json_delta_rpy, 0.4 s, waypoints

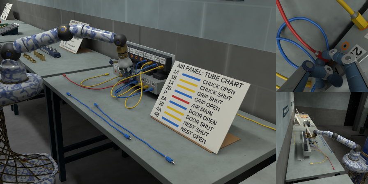R 624 -386 76, 24 2 -97, 97 7 24, 17, tips 0 28 101, 9 3 144, -12 0 144. Base. Camera -287 -1720 609, 56 75 -36, 81 -59 2

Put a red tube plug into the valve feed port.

{"arm": {"position": {"x": 2.2, "y": -3.2, "z": 2.5}, "rotation": {"roll": 0.0, "pitch": -0.1, "yaw": 0.0}, "grip": 0.11, "thumb": {"thumb_x": 0.0, "thumb_y": -0.1, "thumb_z": 0.1}, "index": {"index_x": -19.9, "index_y": -2.4, "index_z": -11.7}, "middle": {"middle_x": 20.4, "middle_y": -2.0, "middle_z": -11.3}}, "base": {"forward": 0.1, "left": 0.0, "turn_left": 0.0}}
